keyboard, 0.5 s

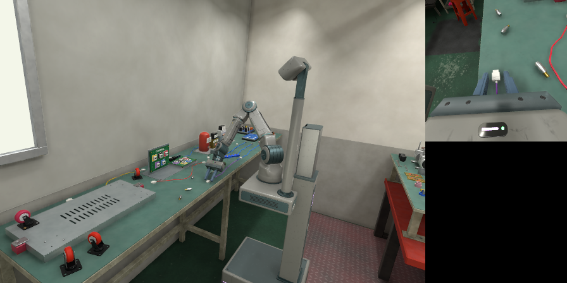R 14 641 1402, -34 66 -67, -88 2 47, 33. Base. Camera 658, 2 28 96, 100 -6 0

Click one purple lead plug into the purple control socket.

> f1 w1 x33
